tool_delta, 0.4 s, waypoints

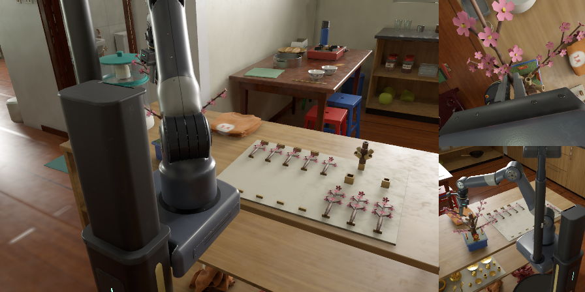R -257 354 1300, -19 97 17, 66 0 75, 10. Base. Camera 1449, -1 44 90, 100 3 0

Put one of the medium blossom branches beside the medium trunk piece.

R500533537500500500490 B500500500
